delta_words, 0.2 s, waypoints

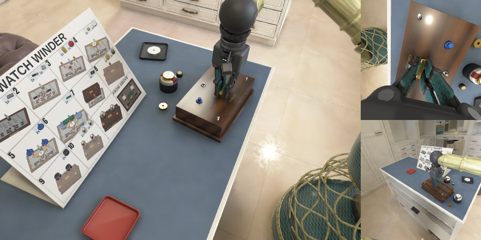R 142 569 614, 0 100 -1, -85 1 52, 12. Base. Camera 653, 2 76 65, 100 -3 0

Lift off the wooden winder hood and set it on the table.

R left 1 up 35 near 1 tipaway 0 close 12 B500500500
